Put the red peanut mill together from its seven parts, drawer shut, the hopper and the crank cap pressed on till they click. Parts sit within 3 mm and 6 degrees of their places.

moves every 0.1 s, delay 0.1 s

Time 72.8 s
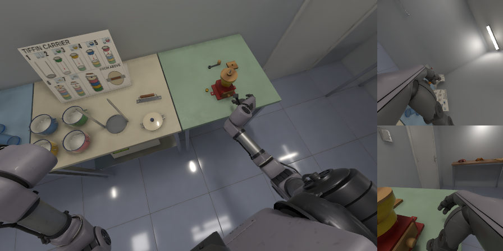C569 R573680360482576563595498530070t515505624i524590625m505589626r489540567l473538560e594647250 L364575274429491570571491570096t515512623i526395624m505394625r484394622l460398603e428638204

R507476478
R505482484
R503490490
R502495495
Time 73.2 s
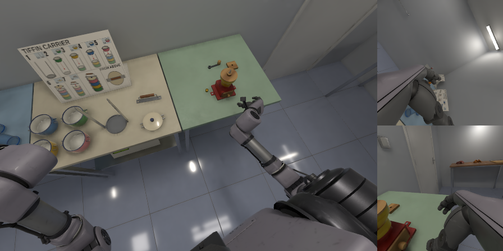C569 R576670351482576563595498530070t515505624i524590625m505589626r489540567l473538560e603643244 L364575274429491570571491570096t515512623i526395624m505394625r484394622l460398603e428638204

hold
hold
hold
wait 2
B500497500
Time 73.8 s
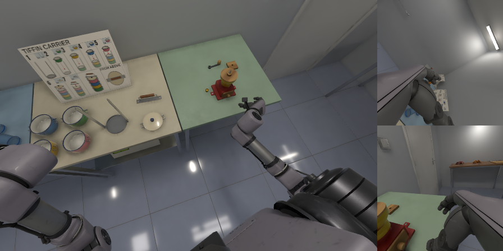C569 R577669350482576563595498530070t515505624i524590625m505589626r489540567l473538560e605643244 L364575274429491570571491570096t515512623i526395624m505394625r484394622l460398603e429638204

B501490500
R501499501 B501478500
B502466500
B503455500
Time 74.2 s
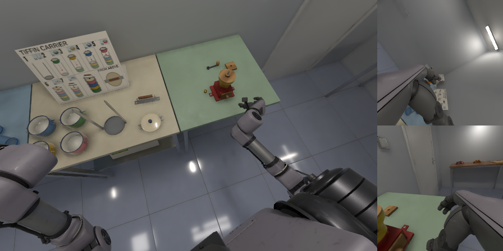C569 R579667346483576563596498528070t515505624i524590625m505589626r489540567l473538560e604641239 L365573274430491571572492569096t515512623i526395624m505394625r484394622l460398603e427636202

B504447501
B504440501
B504434501
B504431500
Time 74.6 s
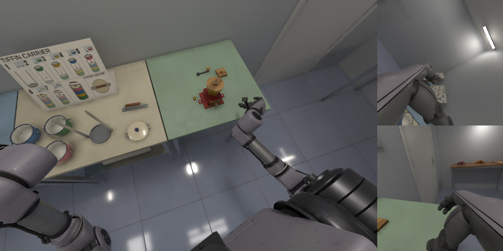C569 R581671348483576563596498528070t515505624i524590625m505589626r489540567l473538560e605645240 L367577276430491571572491569096t515512623i526395624m505394625r484394622l460398603e428640203

B504431501
B504433501
B504436501
B504441500
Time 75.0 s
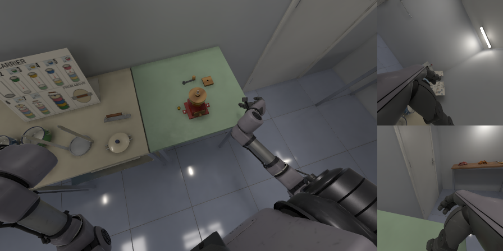C569 R578672353483576563596498529070t515505624i524590625m505589626r489540567l473538560e602646245 L364578280430491571571491569096t515512623i526395624m505394625r484394622l460398603e425641207

B504449500
B503460500
B502470501
B501482501
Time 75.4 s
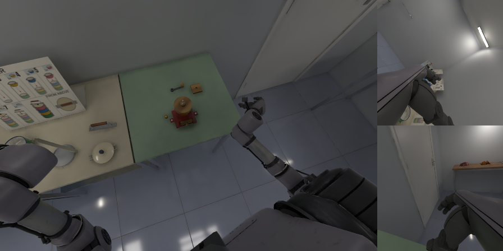C568 R579669348484576563596497528070t515505624i524590625m505589626r489540567l473538560e603644241 L365576277431491572572491569096t515512623i526395624m505394625r484394622l460398603e427639204

B500492500
hold
hold
hold
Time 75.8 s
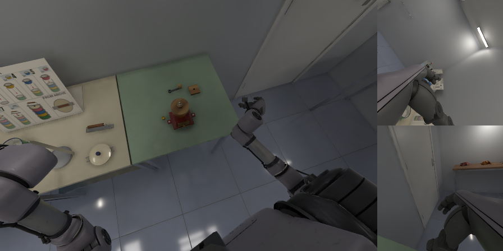C569 R575668348482576563595498530070t515505624i524590625m505589626r489540567l473538560e603642242 L362574273429491570571491570096t515512623i526395624m505394625r484394622l460398603e427637203

hold
hold
hold
R500501500 L500501500
R500506500e500506500 L500506500e500506500
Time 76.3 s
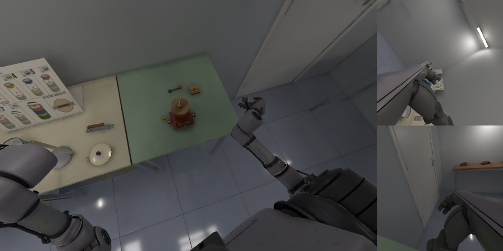C569 R575668348482576563595498530070t515505624i524590625m505589626r489540567l473538560e603642242 L362574273429491570571491570096t515512623i526395624m505394625r484394622l460398603e427637203

R500513500e500514500 L500513500e500514500
R500519500e500520500 L500519500e499519501
R500517500e501518500 L500517500e499518501
R500511500e501511500 L500510500e500511501
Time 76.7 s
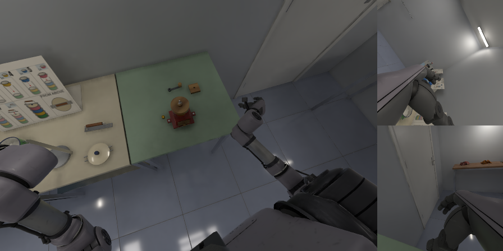C569 R576672348483576563596498529070t515505624i524590625m505589626r489540567l473538560e603646242 L362579274430491571571491570096t515512623i526395624m505394625r484394622l460398603e427641203

R500504500
hold
L500501500
hold
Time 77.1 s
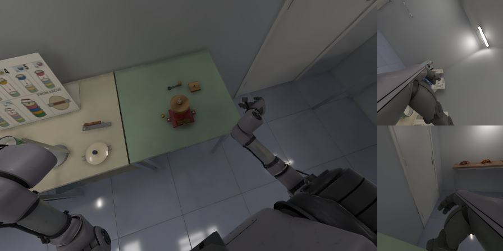C569 R576667348483576563596498528070t515505624i524590625m505589626r489540567l473538560e602641242 L362574276431491571572491569096t515512623i526395624m505394625r484394622l460398603e425636205

Rt500501500
R494501504498497500500t500505500i500496500m500496500
R485504511494492500500t500508500i499493500m500493500
R476507519490486501500t500511500i499490500m500490500
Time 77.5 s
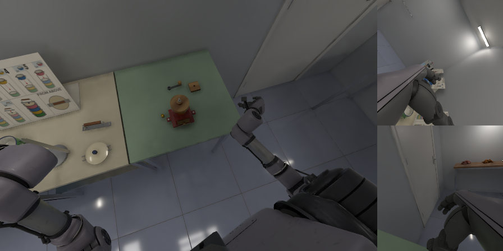C569 R574668349482577561595498531065t515507624i524588625m505587626r489540567l473538560e602642242 L362574276431491571572491569096t515512623i526395624m505394625r484394622l460398603e425637205

R469508524488482501500t500511500i499489500m500489500
R465508526488480502500t500503500i500498500m500498499r500500499
R461509526489479502500t500513498i500494499m500494498r500500497l500500498
R459508526491478503500t499500500i500498500m500497500r500500499l500500499
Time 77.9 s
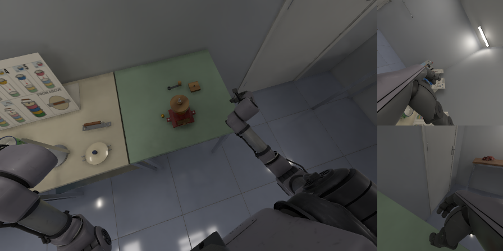C569 R561672358467585541584507554046t515517624i523578625m505578625r489540566l473538560e595644252 L362574276430491571572491569096t515512623i526395624m505394625r484394622l460398603e425637205

R457506526493477504500i500499500m500499500r500500501l500500501
R456504526495476504500t501509498i499493499m500494499r500500499l500500499
R456502525497477505500t500500501i500499500m500499500r500500501l500500501
R455500524500478505500t501507499i500496499m500496499r500500499l500500499
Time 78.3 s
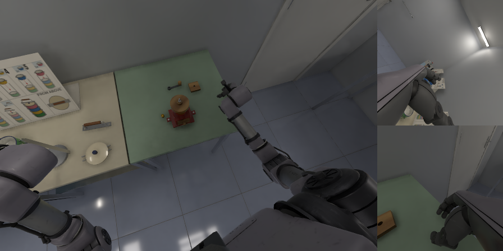C569 R542674368452586519561517577034t515524623i523573625m505573624r489540565l473538559e584645264 L362574276430491571572491569096t515512623i526395624m505394625r484394622l460398603e425637205

R455498523502478506500t500494501i500502501m500502501r500500501l500500501
R453497523503479506500r500500501
R453495524505479506500
R453493524507480507500
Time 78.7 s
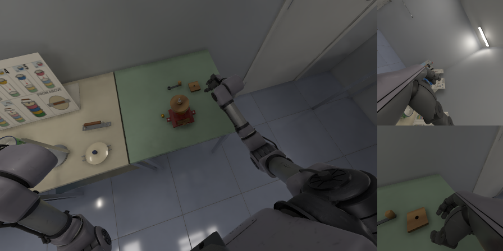C569 R523673377442581505533518592038t515521624i523574626m505574625r489540566l473538559e573644274 L362574276430491571572491569096t515512623i526395624m505394625r484394622l460398603e425637205

R455493523509481507500
R456493522510483507500
R457493521511484507500
R463498517509488506500
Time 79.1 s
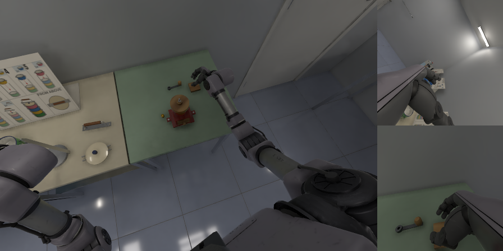C569 R504670386434575498506508600039t515520624i523574626m505574625r489540566l473538560e562640284 L362574276430491571572491569096t515512623i526395624m505394625r484394622l460398603e425637205

R474506510506493504500
R486510503503497502500
R493507501
R497503500
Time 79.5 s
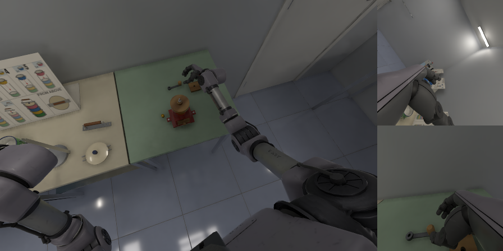C569 R494672390431572497496500600039t515520624i523574626m505574625r489540566l473538560e554636289 L362574276431491571572491569096t515512623i526395624m505394625r484394622l460398603e425637205

hold
hold
hold
hold
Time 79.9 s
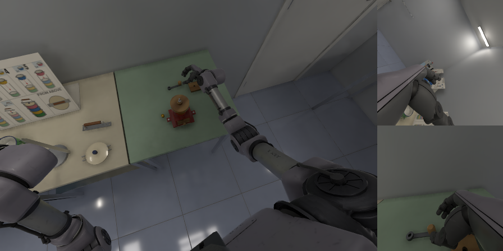C569 R493672390431572497496500600039t515520624i523574626m505574625r489540566l473538560e553636289 L362574276431491571572491569096t515512623i526395624m505394625r484394622l460398603e425637205

R493510500t500502500i500497500m500498500
R487520499500499500500t500505500i500495500m500495500
R484522498i500497499m500498499r500500499
R487517499t499500500i500498500m500499500r500500499
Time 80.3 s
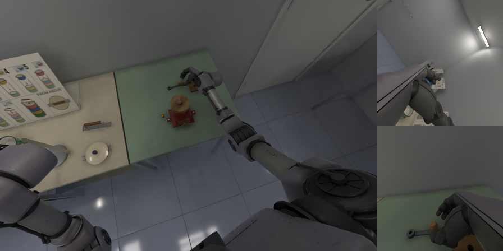C569 R490677390430572496495500600033t515522624i523571626m505571625r489540566l473538560e551636289 L362574276431491571572491569096t515512623i526395624m505394625r484394622l460398603e425637205

R492511499t500501500m500499500r500499500
Rt500506499i500496500m500497500r500500499l500500499
R500500500t500500501i500499500m500499500r500500501l500499500
Rt500502500i500498500m500499500l500500499
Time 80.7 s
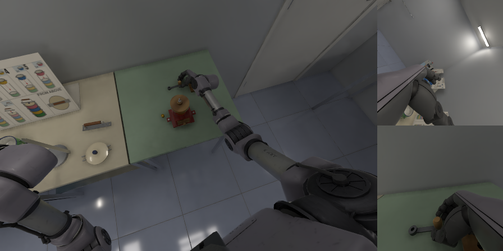C569 R487681390430572497495500600028t515526624i522568625m505569625r489540565l473538559e547635290 L362574276431491571572491569096t515512623i526395624m505394625r484394622l460398603e425637205

Rt500498500i500502500r500500501l500500501
hold
Rt500499500
R499500501
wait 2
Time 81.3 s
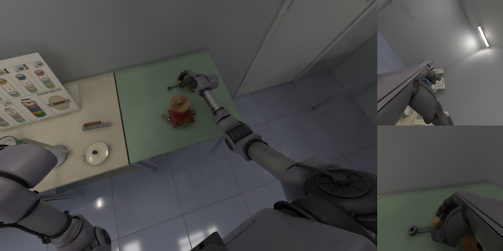C569 R487681390431572497495500600030t515524624i522570625m505569625r489540566l473537560e547635290 L362574276431491571572491569096t515512623i526395624m505394625r484394622l460398603e425637205

hold
Rt501507500i500496500m500496501
Rt501508501i499492498m500492497
Rt501508500i499492498m500492497
Ri499492498m500492497
